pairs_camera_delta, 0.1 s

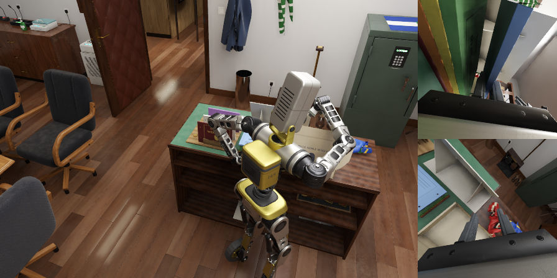R 647 -166 1833, 8 20 98, 71 -70 8, 42. L 319 43 1999, 68 -46 57, -2 -79 -62, 10. Base. Camera 2170, -2 -78 -63

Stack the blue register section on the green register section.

R: position x=+0 y=+0 z=+0 | L: position x=+0 y=+2 z=+1 rotation rx=-0.4 ry=-0.4 rz=+0.5 grip=-9 | base forward=+0 left=+0 turn_left=+0.0
